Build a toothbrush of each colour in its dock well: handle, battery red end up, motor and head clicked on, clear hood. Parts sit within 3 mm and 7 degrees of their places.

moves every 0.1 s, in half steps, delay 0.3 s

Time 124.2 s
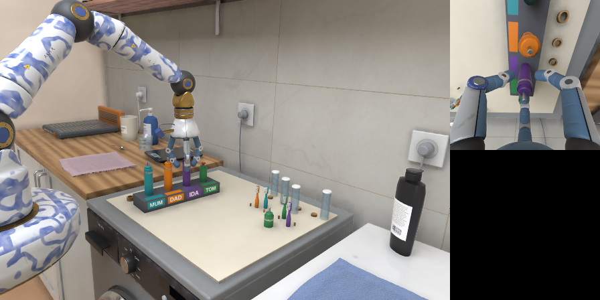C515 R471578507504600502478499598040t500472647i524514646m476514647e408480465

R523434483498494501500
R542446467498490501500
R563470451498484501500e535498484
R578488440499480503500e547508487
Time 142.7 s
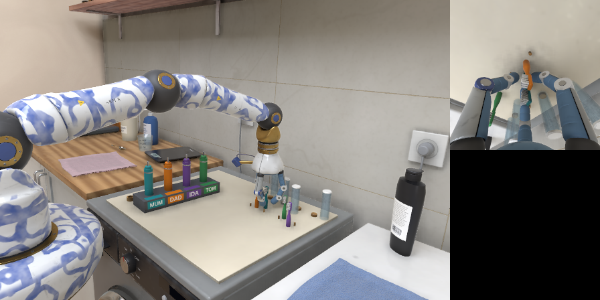C515 R533598486504600503558495581021t500481647i516509647m484509647e461518444

Rt500505500i495497500m505497500
Rt500505500m503498500
Rt500512494i484491490m516491490
Rt500523484i471483475m529483475
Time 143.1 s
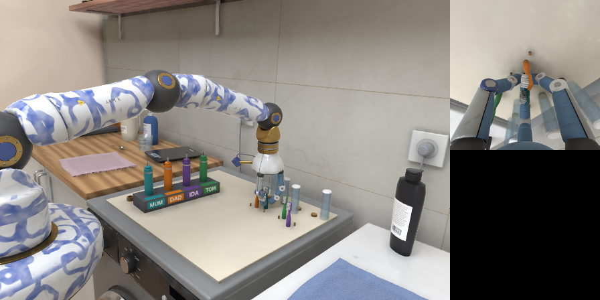C515 R533598486504600503558495581010t500487647i511506647m489506647e461518444

Rt500531476i462478461m538478461
Rt500530477i464479463m537479463
Rt500529478i464480464
Rt500528479
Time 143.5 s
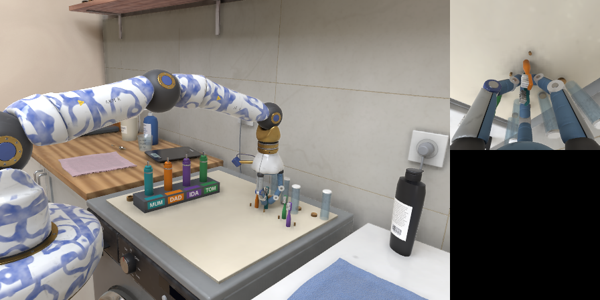C515 R533598486504600503558495581005t500490646i509505647m490505647e461518444

hold
hold
R500482500
R500462500
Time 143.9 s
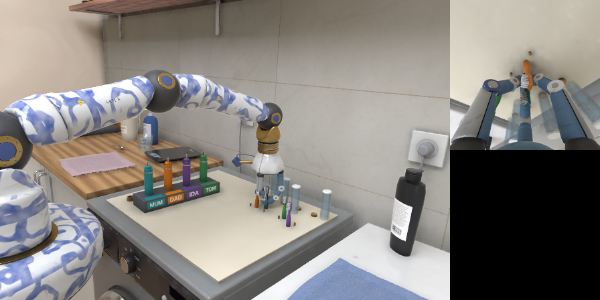C515 R533598486504600503558495581004t500491645i509505646m491506646e461518444

R497438499
R494420501500498500500
R487404501500494500500
R480396500500492500500
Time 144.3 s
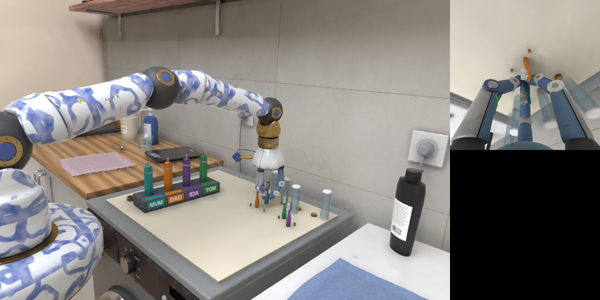C515 R533591486504600503558495581004t500491645i509505646m491506646e461514444

R469394499501488502500
R456400500498482501500
R443408500498476501500
R430418501500470500500e437426496
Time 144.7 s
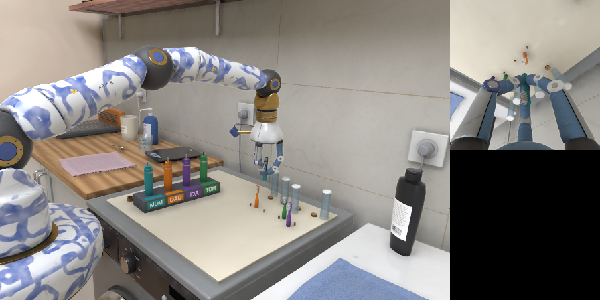C515 R528570486504600504553494584004t500491645i509505646m491506646e456502442

R417430501500466500500
R405444499500462500500
R398460498498458501500
R394472498498454501500
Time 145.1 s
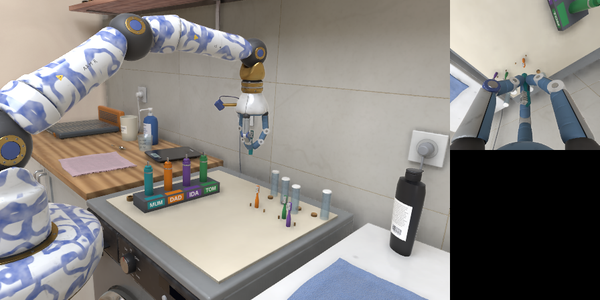C515 R515553487504600505535494593004t500491645i509505646m491506646e443486440

R391484502498454501500
R390496500499454503500
R390506500499454503500
R392512499500454500500t500527480i463481463
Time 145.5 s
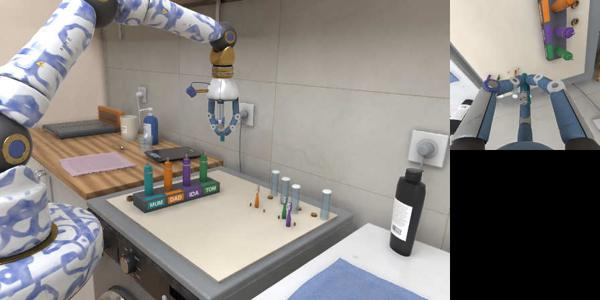C515 R490547486502600506501494600004t500491645i509505646m491506646e427471434

R392518499500454500500
R394524498500456500500e457476469
R398530498499458503500
R405534499499460503500
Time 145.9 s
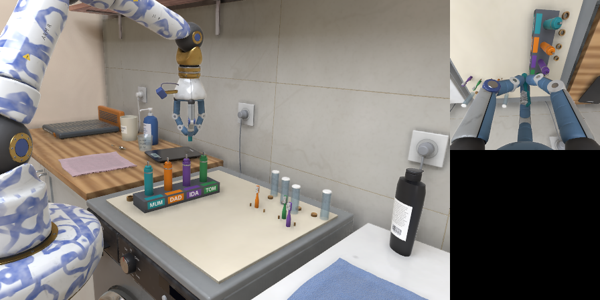C515 R467550486500600507468493594004t500491645i508505646m491506646e417463425

R421534501500466500500
R440532499500476500500
R464528499500486500500
R485526500
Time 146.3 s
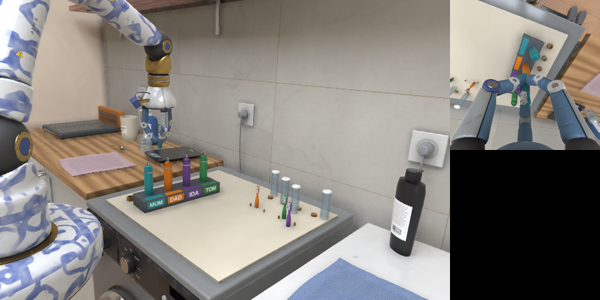C515 R450556486499600507446494584004t500491645i508505646m491506646e411460421

R497516499
hold
hold
hold
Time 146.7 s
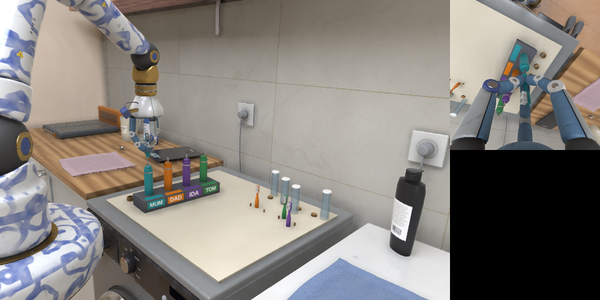C515 R446561486498600506441494580004t500491645i508505646m491506646e410460421

R501500502
R501504502501500502500
R501508502502500504500
R501512502500502504500
R500512500m537479462
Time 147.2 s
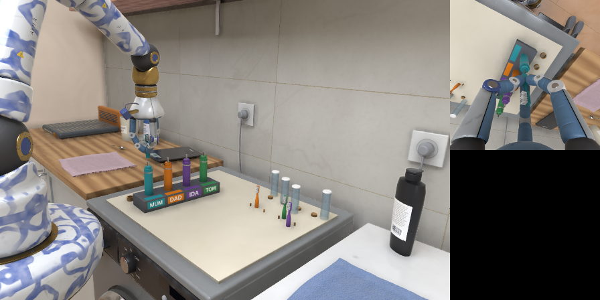C515 R446561486498600507441494580004t500491645i508505646m491506646e410460421

R500512500
R499510498
R500510500
R500512500
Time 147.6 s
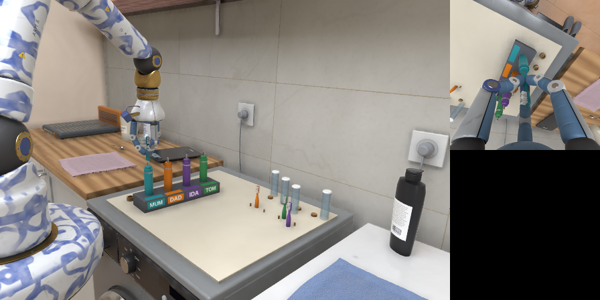C515 R446564487496600507442492581004t500491645i508505646m491506646e411461423

R500512500
R500514500
R500514500
R500516500
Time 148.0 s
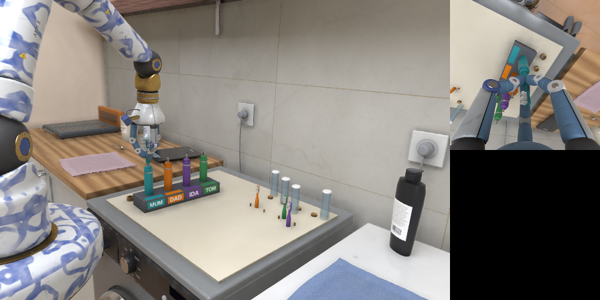C515 R445566487496600507442492581004t500491645i508505646m491506646e411462424

R500516500
R499516498
R499520498
R498524501t500528479i465479464m536479464
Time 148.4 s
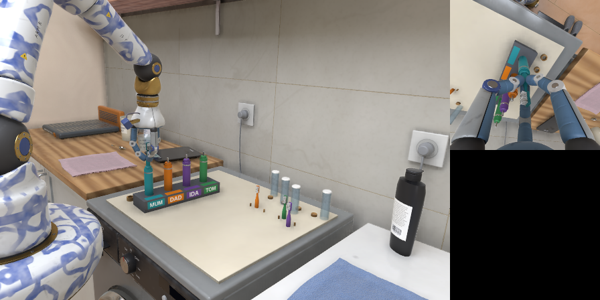C515 R446568487496600507442492581004t500491645i508505646m491506646e411462425

R498530501
R500534500
R502502504500500500500
R500500500498500501500t500527481i465479466m536478466
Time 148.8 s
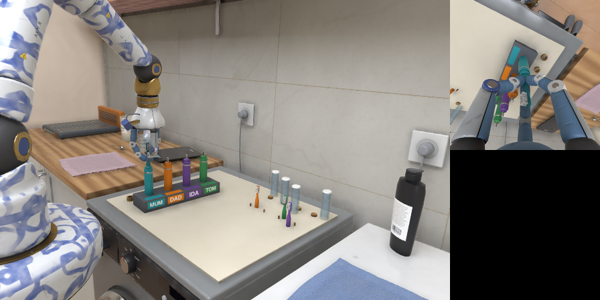C515 R446568487496600508442492581004t500491644i509505645m490506646e411462425

R498504501
hold
hold
hold
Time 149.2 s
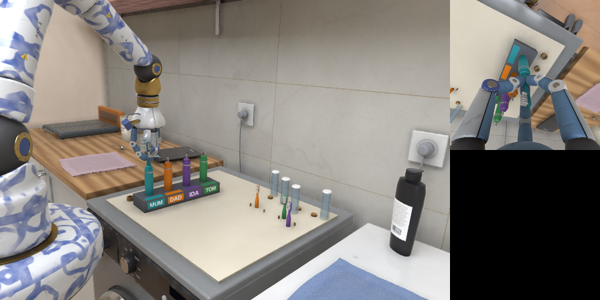C515 R446568487496600508442492581004t500491644i509505645m491506645e411462425

R499500498
R499494498
R499492498
R500490500
hold
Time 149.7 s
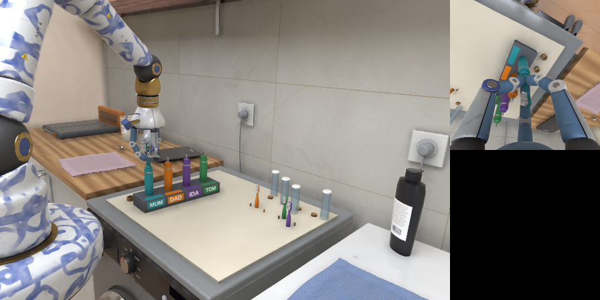C515 R446568487496600507442492581004t500491644i509505645m490506645e411462424

hold
hold
R500502500
R500506500t500522486i471484477m529483477
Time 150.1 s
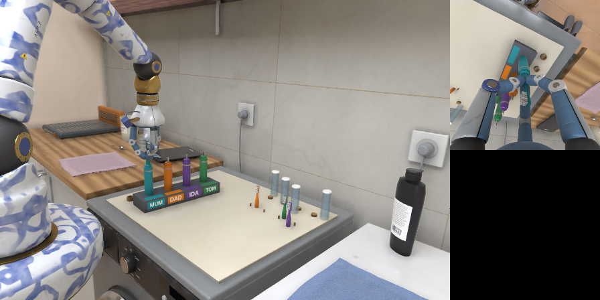C515 R446567487496600507442492581004t500491644i509505645m490506645e411461424

Rt500508496i489494494m511494494
R499502498t500499500i501500500m499500500
Rt500499500m499500500
Rt500499499i501500499m499501499
Rt500498499i501501499m499501499
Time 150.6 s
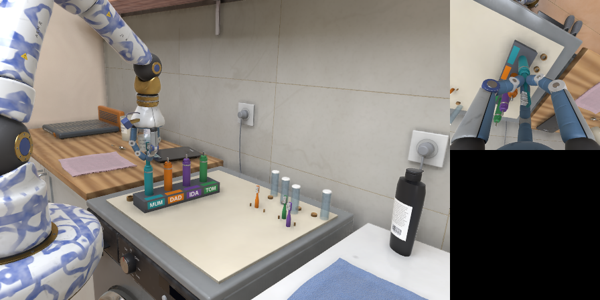C515 R445568487496600507442492581006t500490645i509506646m490506646e411462424

Rt500494500i505503500m495503500
Rt500489501i509505500m492504500
Ri508505501m493504501
hold
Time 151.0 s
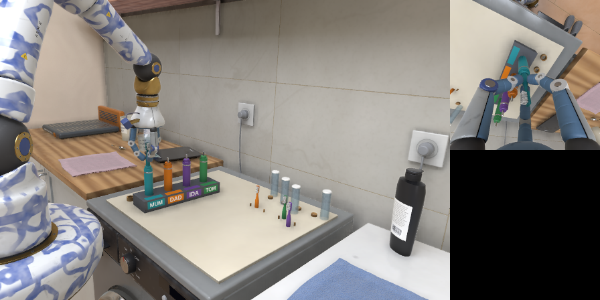C515 R445568487496600507442492581011t500487645i511506645m488508646e411462424

Rt500498501
hold
Rm499500500
Ri501500500
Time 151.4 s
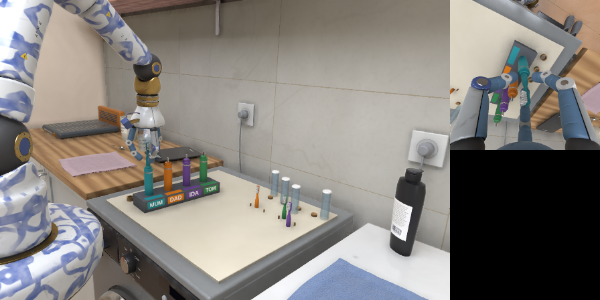C515 R445568487496600507442492581031t500476647i520512646m480512647e411462424

hold
R500498500
R500484500
R500466500
R500446500
R503434501
R512436501498504501500
R523448503498510501500
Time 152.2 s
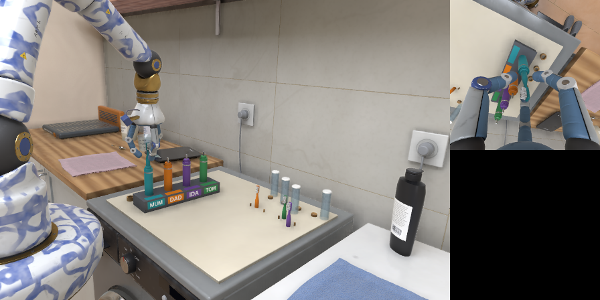C515 R445561487496600507442492581031t500476647i520512646m480512647e411460421

R551470501498524501500
R578492502498538501500
R597512502496546502500
R604524501496550500500e531534554
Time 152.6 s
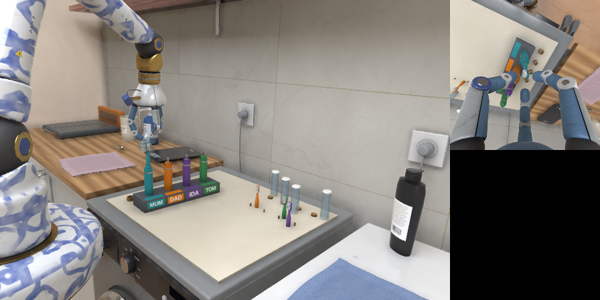C515 R449551487496600507446492584031t500476647i521512646m480512647e412459419

R604530501497550499500e534538555
R602534502497548499500
R601538500497548499500
R601540500497548499500
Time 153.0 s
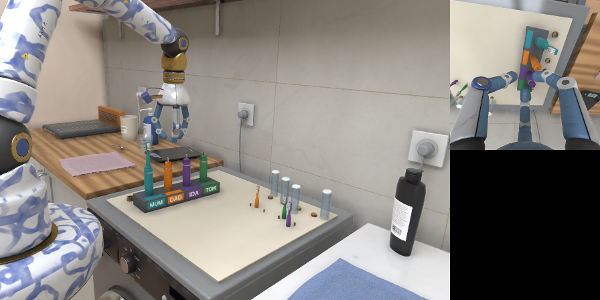C515 R469553487497600505477494597031t500476647i521512646m480512647e419466429

R599542501497548499500
R597544502497548499500
R597546502497548499500
R597548500499546498500
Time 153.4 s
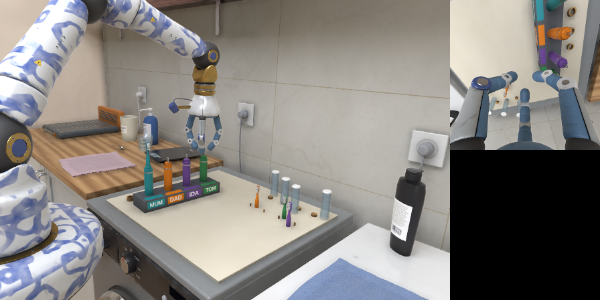C515 R490561487498600503511497599031t500476647i521512646m480512647e431477439

R595550501499544498500
R590548500499542498500
R578546502497536499500
R560540501499530498500
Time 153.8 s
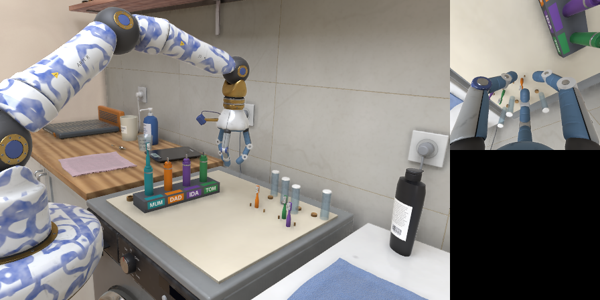C515 R510571487499600501544499590031t500476647i521512646m480512647e446493445

R538534500501518497500
R518526501501508497500
R505514502
R503506501500502500500
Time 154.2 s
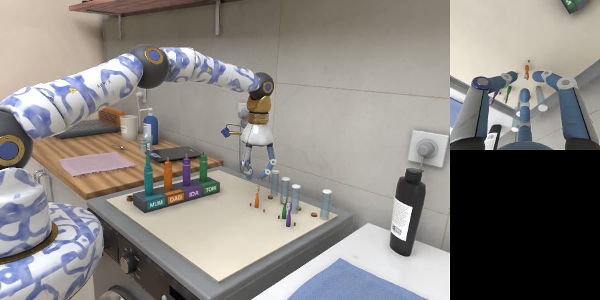C515 R525580487499600499564501576031t500477647i521512646m480512647e458508444

R500500500
hold
hold
hold
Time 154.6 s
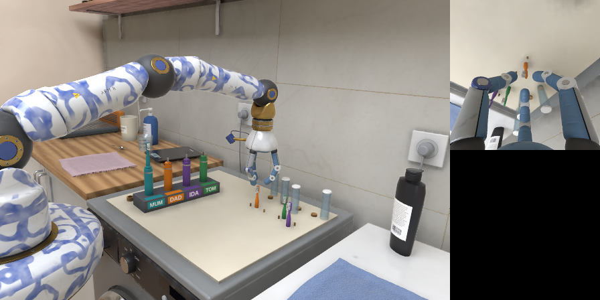C515 R526583487499600499566501575031t500476647i521512646m480512647e459510444

R499524498
R499548498
R499562498
R499558498
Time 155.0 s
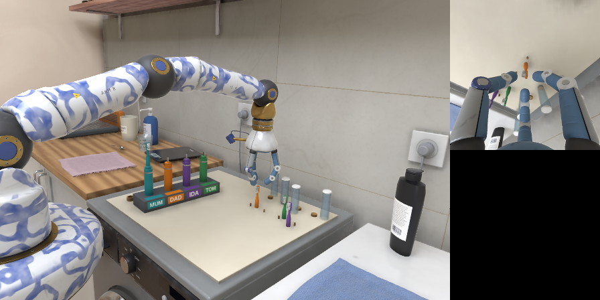C515 R526583487500600500566500575031t500476647i521512646m480512647e459510444

R499546498e498524510
R500532500
R500518500
hold
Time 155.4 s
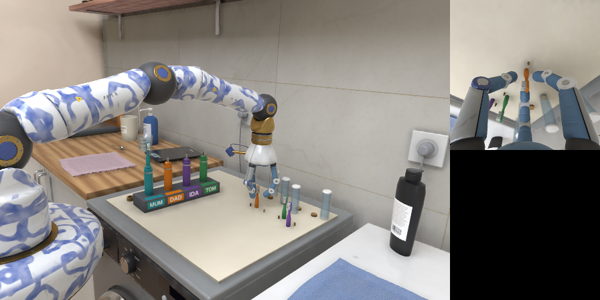C515 R526595487499600500566501575031t500476647i521512646m480512647e459516446

hold
Rt500503500i498499500m502499500
Rt500505500i496498500m504498500
Rt500505500m504498500
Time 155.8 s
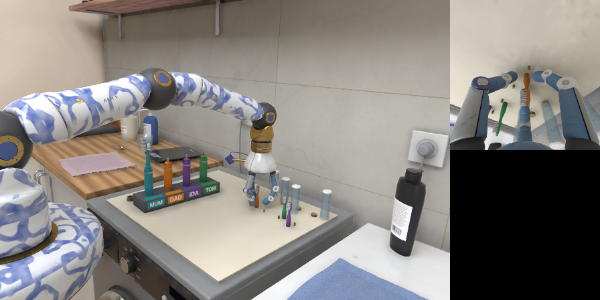C515 R526599487500600500566501575031t500476647i521512646m480512647e459517446

Rt500505500i496498500m504498500
Rt500505500i496498500m504498500
Rt500505500i496498500m504498500
Rt500505500i496498500m504497500
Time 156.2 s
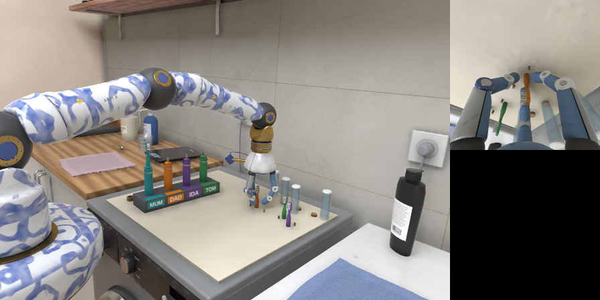C515 R526599487500600500566501575021t500483647i516509646m484509647e459517446

Rt500505500i496498500m504497500
Rt500505500i496498500m505497500
Rt500505500i496497500m505498500
Rt500506497i492495496m508496496
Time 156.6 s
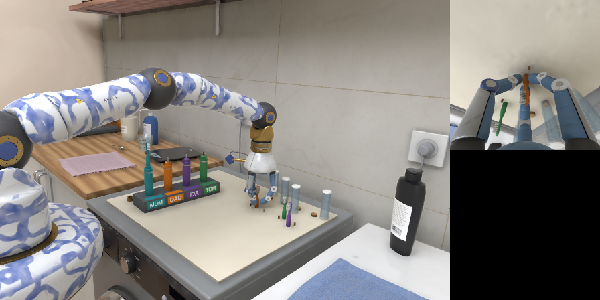C515 R526599487500600500566501575011t500488647i513508647m488507647e459517446

Rt500518488i477486483m523487483
Rt500528479i466480468m534480468
Rt500530477i463479464m536479464
hold
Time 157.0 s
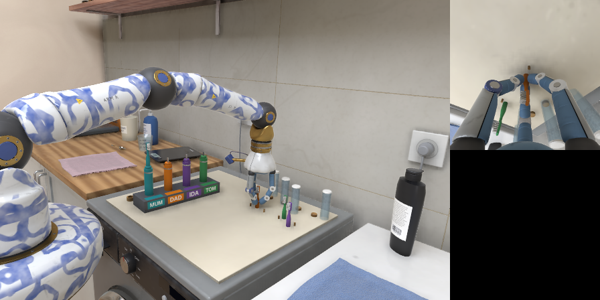C515 R526599487500600500566501575007t500491646i511506647m490506647e459517446

Rt500528479m535481466
hold
hold
R498482501
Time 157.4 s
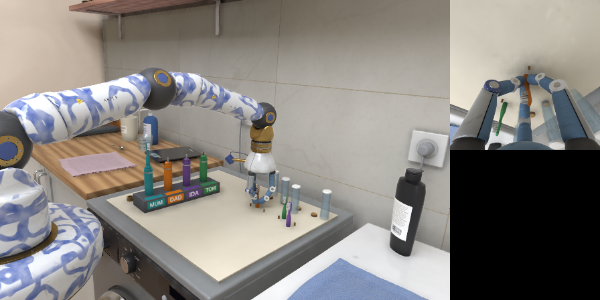C515 R526599487500600500566501575004t500492645i511506646m491505646e459517446

R494466501500496500500
R473454504500488500500
R449450508501476502500
R424444513502466504500
R409442513502460504500
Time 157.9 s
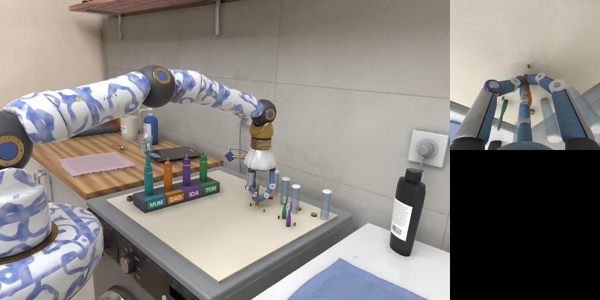C515 R525594487500600500565500576004t500492645i511506646m491505646e456512447

R401440514500456504500
R399442515500454504500
R399446515500454504500
R398446513500454504500e434442486
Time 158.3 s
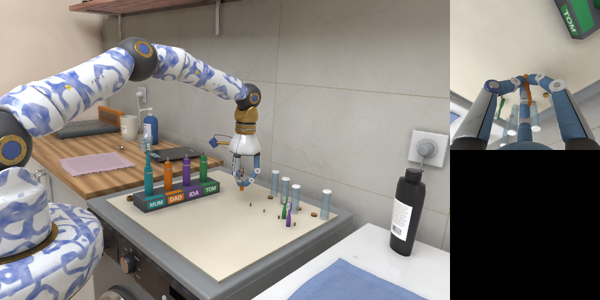C515 R506581490498600501540500592004t500492645i511506646m491505646e443495447

R398446513500452504500
R397448516500452504500t500527480i464479464m536482466
R399452515500454504500
R401456514500456504500
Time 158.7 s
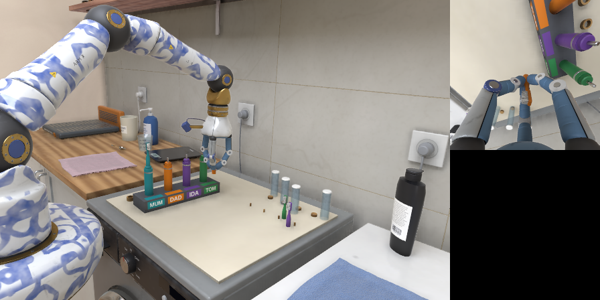C515 R488572493496600501512500599004t500492645i511506646m491505646e429481444

R414466513499460503500
R430478510499468503500
R459498506499480503500
R481512502
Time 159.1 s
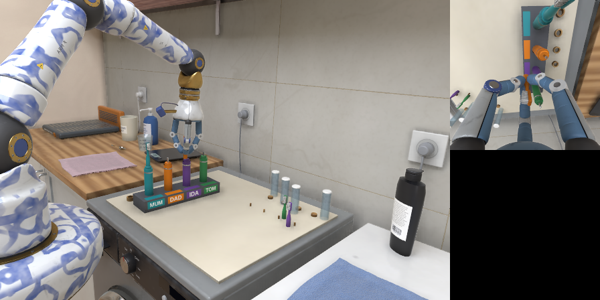C515 R465561496494600499476500597004t500492645i511506646m491505646e419473438

R496512500499498503500
hold
R500500500
hold
